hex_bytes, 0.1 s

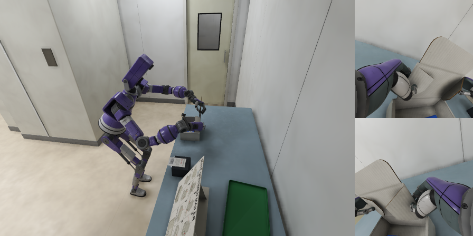R 134 835 1206, 16 51 84, 98 2 -19, 4, tips 16 45 118, 21 63 123, 4 65 123, -13 69 122. L 160 837 1394, -10 51 -85, -99 -1 10, 4, tips 15 -45 118, 20 -62 123, 4 -67 123, -12 -70 122. Base. Camera 995, -2 54 84, 100 4 0

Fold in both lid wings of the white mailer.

8017FF818800800800FFF80387E7C37FF7B47E77FF7CF7F68008008008108058187F4812804FFF80A7967C880084C7E58008237F1800800800800800800
